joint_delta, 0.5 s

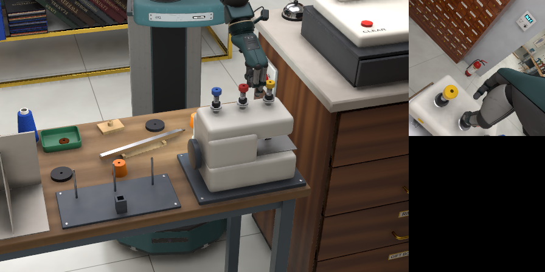R joints -16 37 82 24 0, 702 205 266, 0 0 -100, 96 29 0, 19, tips 16 22 125, 15 69 125, 7 44 74. Torso joints 641. Camera 2134 -46 1090, -83 7 -56, 8 100 2

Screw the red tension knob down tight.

R517453579466498497t499503500i500500500m500500499
